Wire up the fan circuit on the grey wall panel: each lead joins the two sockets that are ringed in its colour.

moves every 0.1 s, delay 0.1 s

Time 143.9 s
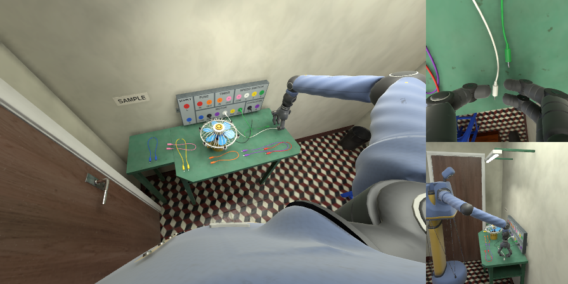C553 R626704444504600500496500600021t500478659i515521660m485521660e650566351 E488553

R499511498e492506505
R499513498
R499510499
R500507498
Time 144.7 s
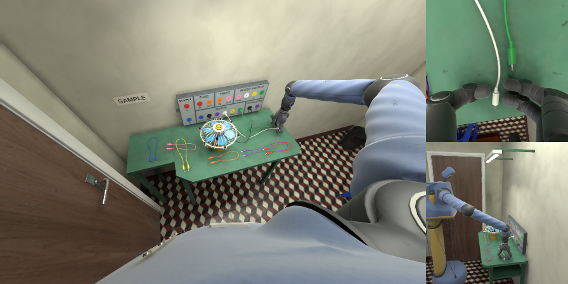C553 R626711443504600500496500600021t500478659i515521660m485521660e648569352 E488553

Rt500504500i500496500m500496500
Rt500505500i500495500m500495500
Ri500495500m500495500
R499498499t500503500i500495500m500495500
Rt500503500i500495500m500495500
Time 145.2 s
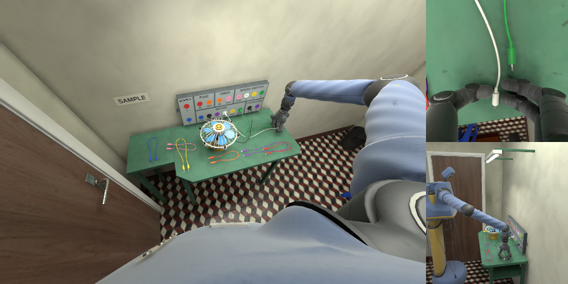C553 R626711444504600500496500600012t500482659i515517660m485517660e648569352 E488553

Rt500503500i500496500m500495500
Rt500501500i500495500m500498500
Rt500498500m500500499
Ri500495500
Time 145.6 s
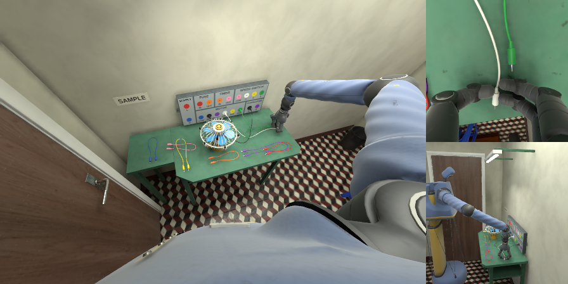C553 R626711444504600500496500600006t500484659i515511660m485513661e648569352 E488553

Ri500495500
Ri500495500
Ri500495500
Rt500504498i500499499m500498499
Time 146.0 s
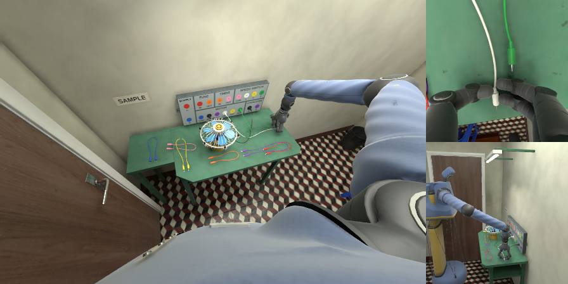C553 R626711444504600500496500600006t500482659i515506660m485514660e648569352 E488553

Rt500509495i500496496m500494497
Rt500514492i500492494m500490495
Rt500513493i500491494m500490495
hold
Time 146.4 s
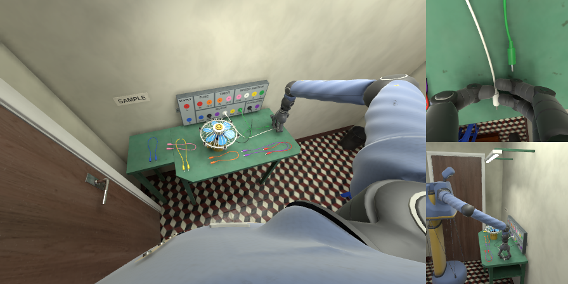C553 R626711444504600500496500600000t500486657i515505659m485513659e648569352 E488553

Ri500491495m500489495
Rt500512493
hold
hold
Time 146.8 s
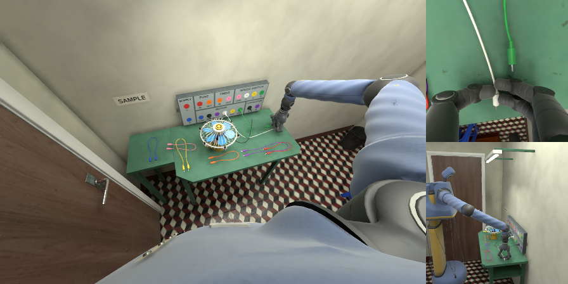C553 R626711444504600500496500600000t500486658i515504659m485513659e648569352 E488553

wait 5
R499499499
hold
hold
hold
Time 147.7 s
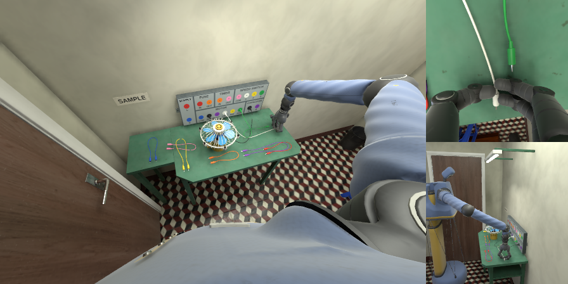C553 R626711444505600500496500600000t500486658i515504659m485512659e648569352 E488553

hold
hold
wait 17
R497487499500495500500
R494474500500490500500
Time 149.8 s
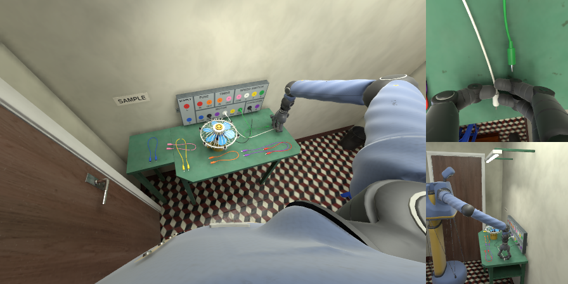C553 R625711444505600500496500600000t500486658i515504659m485512659e648569352 E488553

R491459501500484500500
R488448501500480500500e505474498
R485439502500476500500e504470500
R484435503499474500500e501470501
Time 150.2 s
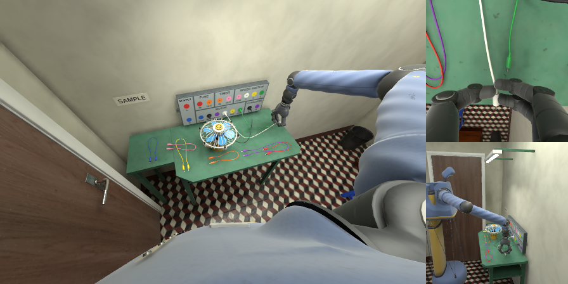C553 R621693444504600502470499596000t500486658i515504659m485512659e651561350 E488553

R482434504499473500500e500471502
R478435505499474500500e496471504
R473438504499474500500e494474505
R468438505499474500500e489474509
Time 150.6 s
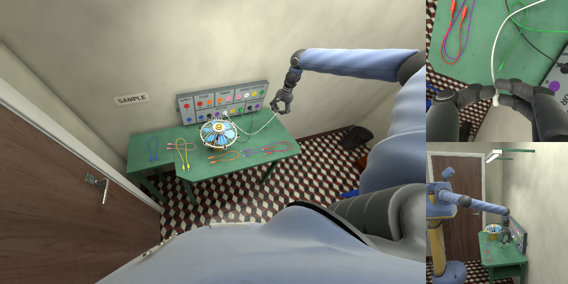C553 R614666447503600504436499577000t500486658i515504659m485512659e654547349 E488553

R464442506499474500500e484474512
R460445508500473499500e480474515
R454458512500470499500e472469519
R450475517500467500500e465475525
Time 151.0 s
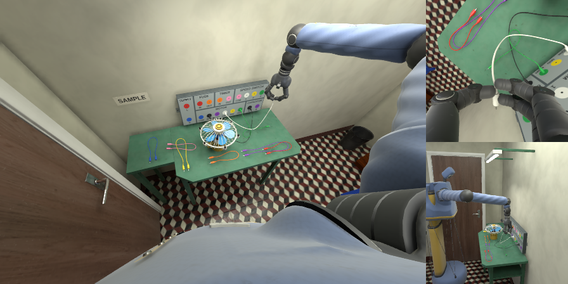C553 R598643450502600505411499546000t500486658i515504659m485512659e650535351 E488553

R451504523501468500500e461493529
R455528526501471500500
R462539524501474500500
R467537521502478500500
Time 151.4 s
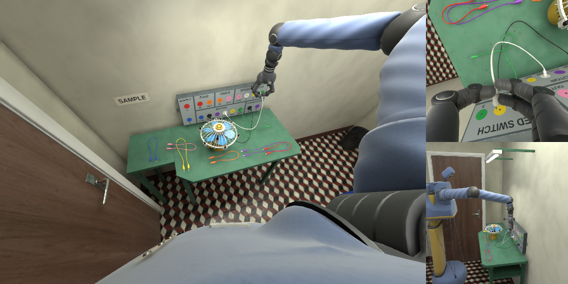C553 R577649461499600506400500497000t500486658i515504659m485512659e630531365 E488553

R475529515502483500500e476523517
R482520509502488501500e483520512
R489512505502493501500
R493506502502496500500
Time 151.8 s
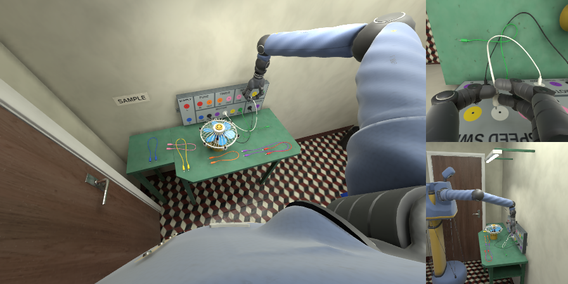C553 R569659466498600507402499478000t500486658i515504659m485512659e623536369 E488553

R496502500
hold
hold
hold
hold
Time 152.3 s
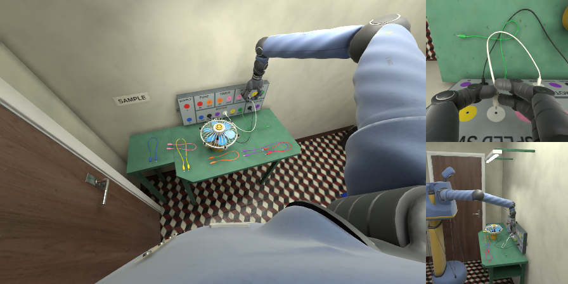C553 R567661467498600508403500476000t500486658i515505659m485512659e622537370 E488553

hold
hold
R500498498
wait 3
R498498502500501500500
R497498505501502500500
R497499505
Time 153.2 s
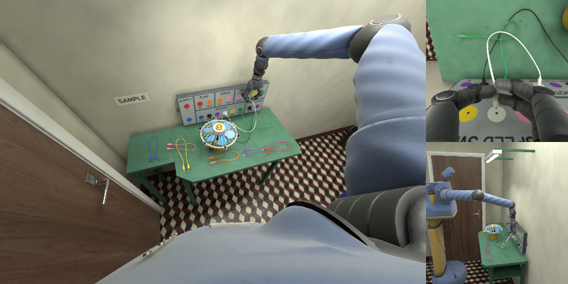C553 R567661467498600508403500477000t500487658i515505659m485512659e621538371 E488553

R498499503
R498499502
R498500502
R498502502
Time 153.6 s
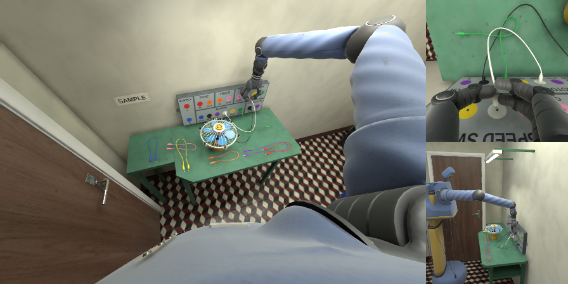C553 R567661469498600509402500478000t500487658i515505659m485512659e620538371 E488553

R499502502
R498500502
R498498503
R497497505
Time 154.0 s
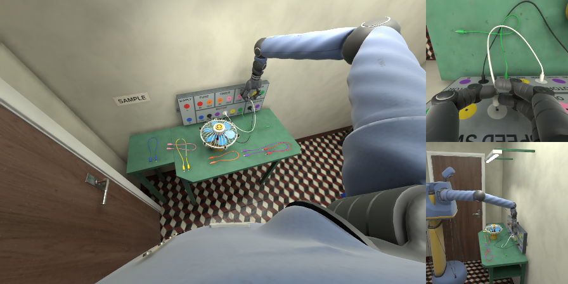C553 R566662471498600509402500478000t500487658i515505659m485512659e619539372 E488553

R496497508
R495497510
R494497513
R494498514
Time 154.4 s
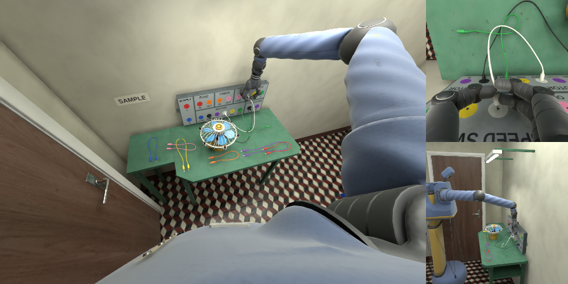C553 R566662474497600509403500478000t500487658i515504659m485514660e615540375 E488553

hold
R499497500
R500497498
hold
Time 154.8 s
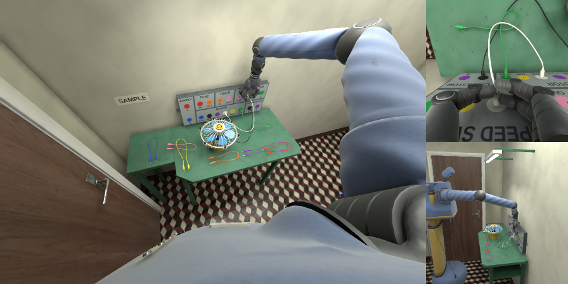C553 R565662474498600509402500478000t500487658i515504659m485513659e616540374 E488553

R499498498500500500500
hold
hold
Rt500510494i500493495m500490495
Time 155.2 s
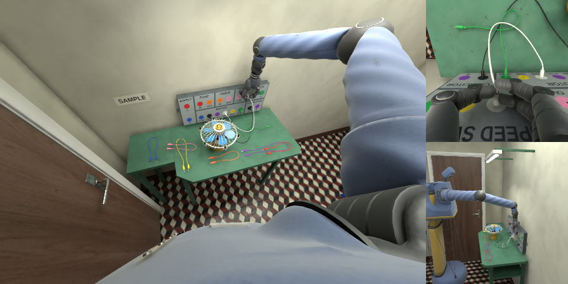C553 R565662474497600509402500478000t500487658i515504659m485513659e616540373 E488553

Rt500503497i500502498m500497498
Rt500494501i500513500m500505500
Rt500491502i500516501m500508501
R500498499t500491502i500514501m500508501
Rt500495501i500507501
